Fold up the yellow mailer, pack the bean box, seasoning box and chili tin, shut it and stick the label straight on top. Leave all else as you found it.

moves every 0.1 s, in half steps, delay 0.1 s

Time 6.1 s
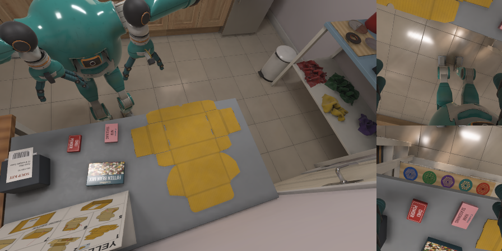C564 R406653349500600500586500552126t500425646i512574647m488574647e337609320 L477643372500600500414500448126t500575645i512426647m488426647e517599433

hold
R500508500e512532486 L500508500e513534482
R500520498e534580465 L500522498502500500500e530590452
R503532496e547608459 L503534496e532622436
R502528498e546598467 L502528498500500502500e522616439
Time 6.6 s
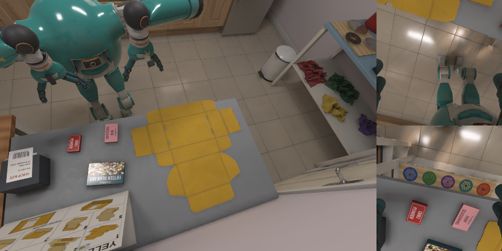C564 R406658348501600500585499552126t500425646i512574647m488574647e343623314 L477648372500600501414501448126t500575645i512426647m488426647e521615424

R500514502e540570480 L500512502e509578457
R497502504e524536490 L497500504e501532480
hold
hold
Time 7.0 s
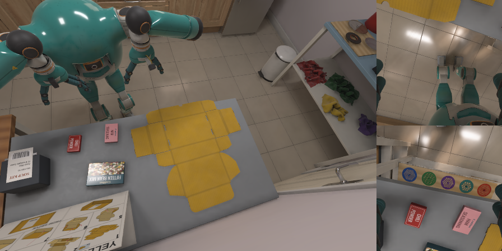C564 R406658349501600500586499552126t500425646i512574647m488574647e349633311 L477648372500600500414500448126t500575645i512426647m488426647e523625419

hold
hold
L500500500 B500501500
B501503499
B502506498
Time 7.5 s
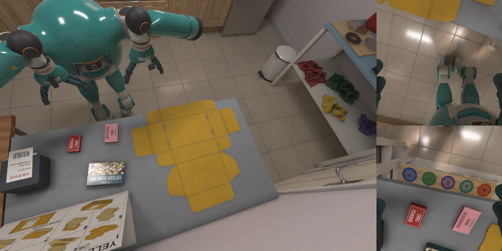C564 R406659349501600500585500552126t500425646i512574647m488574647e349633311 L477649372500600501414500448126t500575645i512426647m488426647e523625419

B502510497
B503514495
B504517494
B504519494
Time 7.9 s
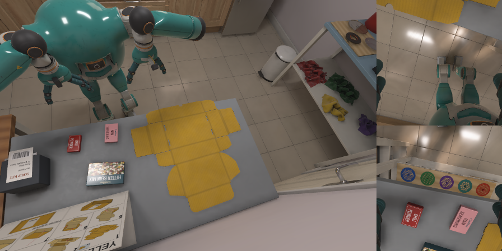C564 R410659350501600500586500551126t500425646i512574647m488574647e353633313 L482649373500600501414500450126t500575645i512426647m488426647e528625419

B505521493
B506524492
B506527491
B507529491
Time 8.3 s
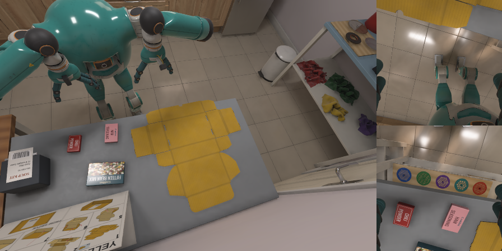C564 R417659353501600500587499549126t500425646i512574647m488574647e360633318 L489649374500600501413500452126t500575645i512426647m488426647e538625419

B507531490
B508533489
B508535488
B508536488
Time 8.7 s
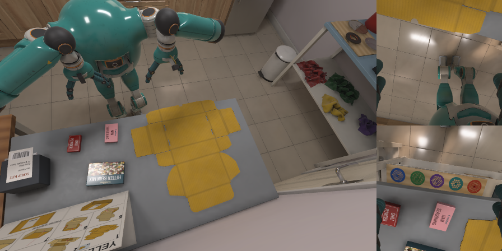C564 R430659357501600500589500546126t500425646i512574647m488574647e370633323 L502649375500600501411500455126t500575645i512426647m488426647e552625418

B509537488
B509537488
B509538487
B509538487
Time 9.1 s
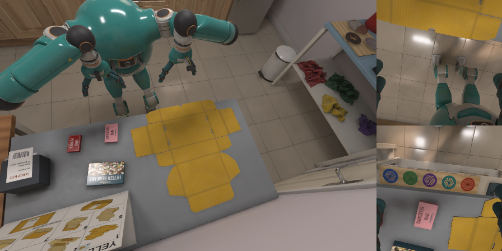C564 R441659360500600500590500543126t500425646i512574647m488574647e382633329 L514649376500600501409500458126t500575645i512426647m488426647e567625417

B509538487
B509538488
B509538488
B509537488
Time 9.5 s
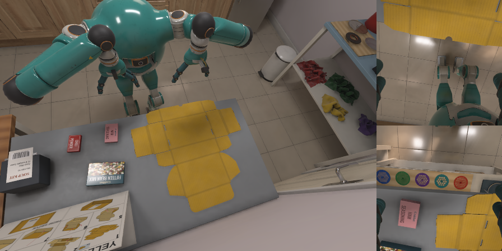C564 R455659363501600500592500539126t500425646i512574647m488574647e395633335 L528649376500600501408500461126t500575645i512426647m488426647e583625416

B508535488
B508533489
B508532490
B507530490
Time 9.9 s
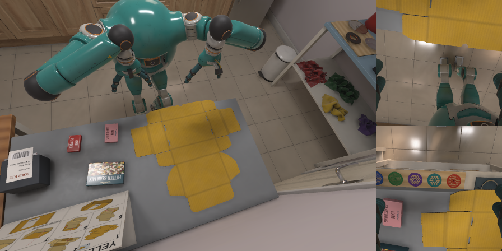C564 R467659366500600500593500536126t500425646i512574647m488574647e406633339 L541649376500600501406500465126t500575645i512426647m488426647e597625413

B506528490
B506526491
B505523493
B505521494
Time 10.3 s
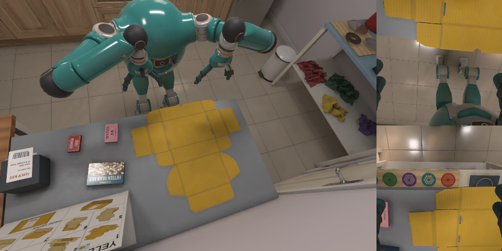C564 R477659367500600500594500533126t500425646i512574647m488574647e414633343 L551649376500600501405500467126t500575645i512426647m488426647e607625412

B504518494
B503515495
B503511496
B502508497
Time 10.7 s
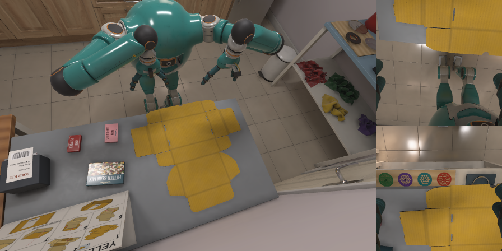C564 R484659368500600500595500531126t500425646i512574647m488574647e420633344 L558649375500600501405500469126t500575645i512426647m488426647e613625410

B501505498
hold
hold
hold
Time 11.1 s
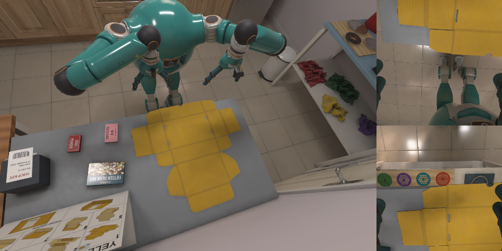C564 R485659369500600500595500531126t500425646i512574647m488574647e420633345 L559649375500600501405500469126t500575645i512426647m488426647e614625410

hold
hold
hold
R502500498
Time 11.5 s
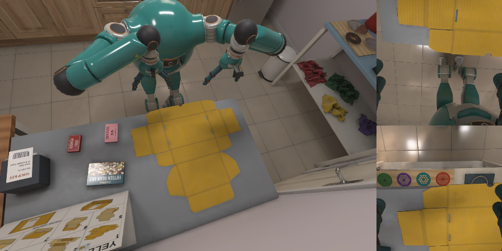C564 R484659368500600500595500531126t500425646i512574647m488574647e420633345 L559649375500600501405500469126t500575645i512426647m488426647e614625410

R507502497501502496500
R513502494501504492500
R520502491500506490500e496500501
R526502488500510488500e491496503
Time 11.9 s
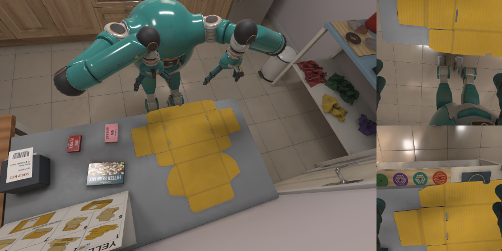C564 R488659367506600500596494527126t500425646i512574647m488574647e420633345 L559649375500600501405500469126t500575645i512426647m488426647e614625410

R533504483500512484500e490500502
R540502476499512478500e490504502
R545502469498514475500e488506502
R548500463498516473500e487502504
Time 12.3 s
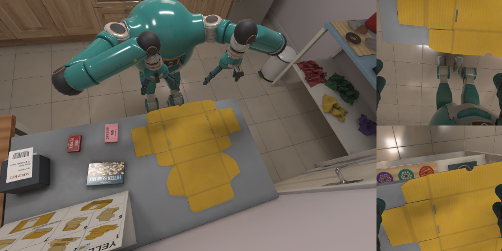C564 R496660362520598499596480519126t500425646i512574647m488574647e418634345 L559649375500600501405500469126t500575645i512426647m488426647e614625410

R553496456497516469500e487504504
R555492446495516467500e485506504
R554490438491518464500e481506505
R553484429490518462500e479504507
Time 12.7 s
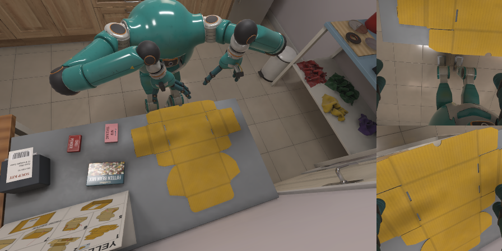C564 R509658350543590492590458508126t500425646i512574647m488574647e415634346 L559649375500600501405500469126t500575645i512426647m488426647e614625410

R551480421488518460500e481506507
R546474412484518459500e479508507
R539468405478516458500e481508507
R531464402474516460500e478504509
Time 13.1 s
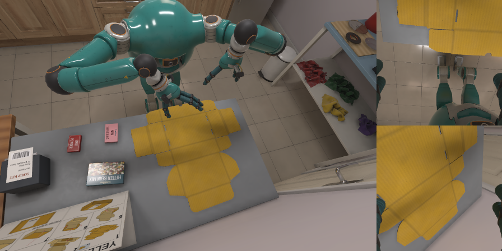C564 R521651328568568473572430504126t500425646i512574647m488574647e411636347 L559649375500600501405500469126t500575645i512426647m488426647e614625410

R522460400472514459500e476504510
R513454403470510461500e478508509
R503452405465508462500e478510509
R493450414461504464500e474508512
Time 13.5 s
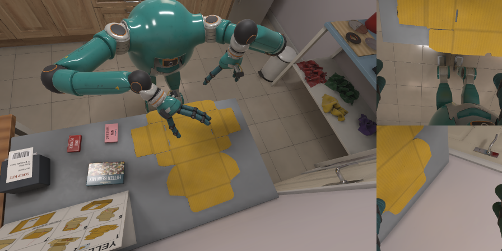C564 R525641309580542457552416515126t500425646i512574647m488574647e407637349 L559649375500600501405500469126t500575645i512426647m488426647e614625410

R483452425458500469500e472506514
R478456436458498473500e476506512
R474460447457494477500e476508512
R471472463456490483500e478506513
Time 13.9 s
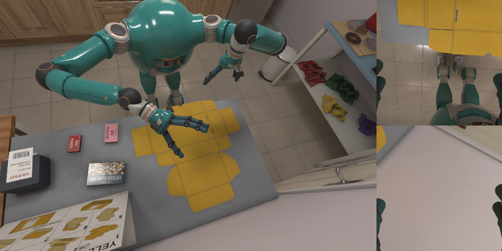C564 R520631294586509451534416543126t500425646i512574647m488574647e401638352 L559649375500600501405500469126t500575645i512426647m488426647e614625410

R469476479451484488500e478506513
R474480496442480497500e482504511
R488484514430476507500e491504505
R499494530425474517500e500502500
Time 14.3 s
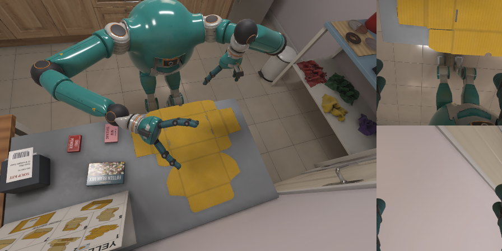C564 R515625293593488464522442578126t500425646i512574647m488574647e398639354 L559649375500600501405500469126t500575645i512426647m488426647e614625410

R504512541421470526500e502500498
R501528545423470528500
R497548544428468531500
R492566539434466534500
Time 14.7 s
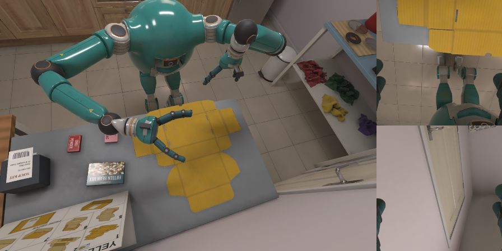C564 R515634304600498496504507600126t500425646i512574647m488574647e398638354 L559649375500600501405500469126t500575645i512426647m488426647e614625410

R483578534439466539500
R477584529441466541500
R480578525439462539500
R490570523437458539500
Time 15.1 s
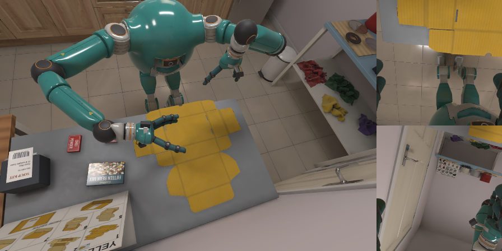C564 R511650311595526515475544586126t500425646i512574647m488574647e400637353 L559649375500600501405500469126t500575645i512426647m488426647e614625410

R496558516436454537500
R495548509438452535500
R490542500442454536500
R485536494446458534500
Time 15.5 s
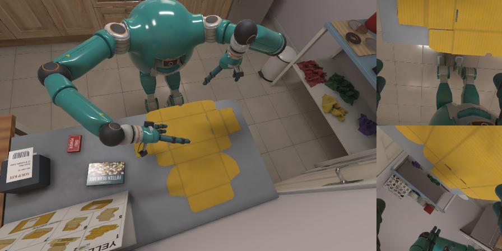C564 R508664313574563524433564537126t500425646i512574647m488574647e409634349 L559649375500600501405500469126t500575645i512426647m488426647e614625410

R480530487452460533500
R476524482461464532500
R475518480465468531500
R475512480469470530500
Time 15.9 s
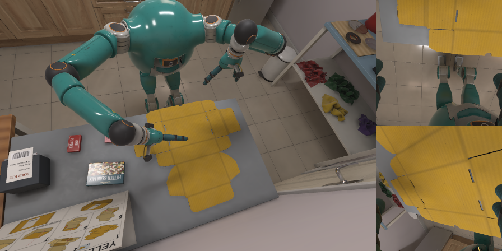C564 R503669309553583520416554502126t500425646i512574647m488574647e416630347 L559649375500600501405500469126t500575645i512426647m488426647e614625410

R477506480475474529500
R477502480480478525500
R480500485482482522500
R482498487485486518500e515496496
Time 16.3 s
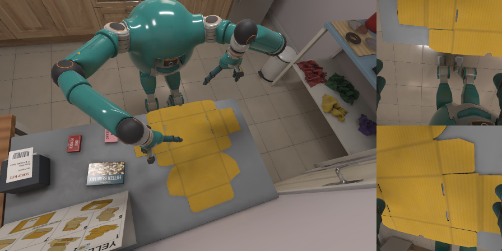C564 R498670305533594512409535479126t500425646i512574647m488574647e422626346 L559649375500600501405500469126t500575645i512426647m488426647e614625410

R485498490490488515500
R489498490493492509500
R495498495495496505500
hold
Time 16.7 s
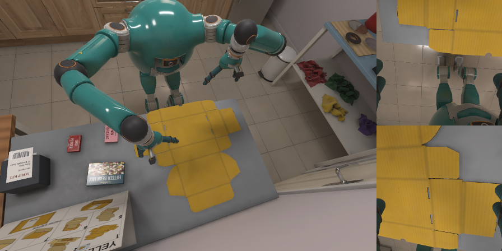C564 R495669303525597508408526471126t500425646i512574647m488574647e424626346 L559649375500600501405500469126t500575645i512426647m488426647e614625410

R500500500
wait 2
L504504490500500502500t500498500i500502500m500502500
L510508477499500504500t500490500i500510500m500510500e503496507
L517514456497500508500t500488500i500512500m500512500e510494516
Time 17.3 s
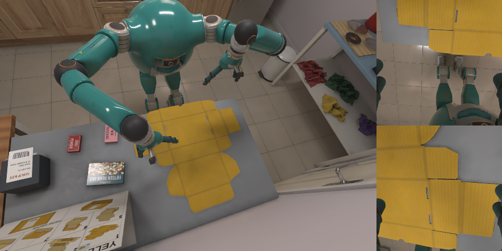C564 R495669303525597508408526471126t500425646i512574647m488574647e424626346 L560650373498600501405499469125t500572646i512430647m488430647e615625411

L526520437494500513500t500489500i500511500m500511500e509492518
L532526426494500515500t500492500i500511500m500511500e508496513
L535526418494500515500t500494500i500511500m500511500e502504500
L535528416494500515500t500495500i500511500m500511500
